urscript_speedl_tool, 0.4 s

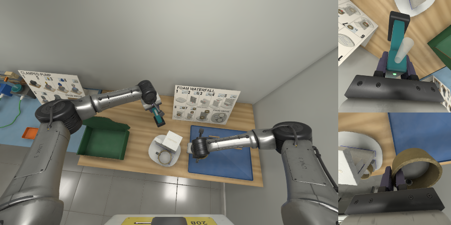R 145 786 66, 0 100 0, 99 0 -13, 10. L -88 685 295, 8 99 -6, -91 5 -42, 32. Base. Head 0 69. Camera 983, 0 93 36, 100 0 0

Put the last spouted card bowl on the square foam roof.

speedl(in_tool([0.049, -0.204, -0.098, 0.00, 0.00, 0.07]), a=5) # right
rq_move(235) # right
speedl(in_tool([0.000, 0.000, 0.000, 0.00, 0.00, 0.00]), a=5) # left
rq_move(254) # left
set_base([0.000, 0.000, 0.000])
set_head([0.00, 0.00])
